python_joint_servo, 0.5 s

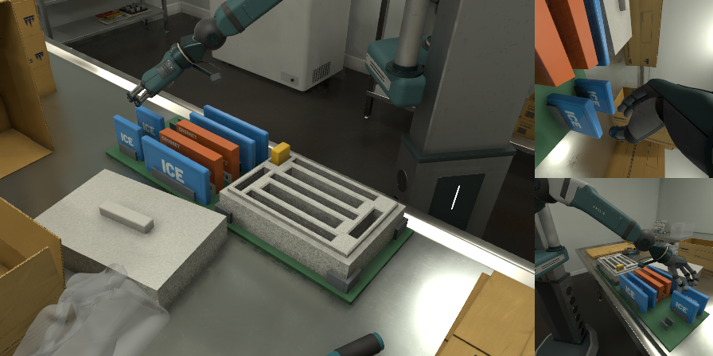R joints -92 60 65 1 -57, 52 796 157, 49 47 -73, -70 72 0, 31, tips 15 24 124, 21 70 126, 4 70 125. Torso joints 732. Base. Camera -1090 687 745, 79 -14 -60, -16 -99 2
arm.servo_j([-1.606, 1.046, 1.134, 0.017, -0.995])
arm.gripper.move(0.031)
arm.move_thumb(0.015, 0.024, 0.124)
arm.move_index(0.021, 0.070, 0.126)
arm.move_middle(0.004, 0.070, 0.125)
torso.move(0.732)
base.move(0.000, 0.000, 0.000)

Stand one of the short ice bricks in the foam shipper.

arm.servo_j([-1.609, 1.046, 1.133, 0.019, -0.993])
arm.gripper.move(0.032)
arm.move_thumb(0.015, 0.023, 0.124)
arm.move_middle(0.004, 0.069, 0.125)
base.move(-0.032, 0.001, -0.063)
